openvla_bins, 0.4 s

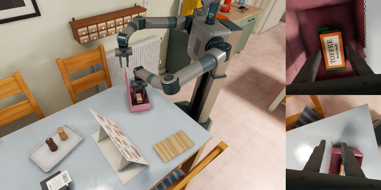R -152 -243 1452, -4 61 79, 98 -13 15, 39. L -33 11 1477, -2 71 70, 98 -13 16, 62. Base. Camera 1100, 2 -71 -70

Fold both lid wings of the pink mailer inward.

128 128 128 128 128 128 78 130 99 71 136 126 130 112 128 128 128
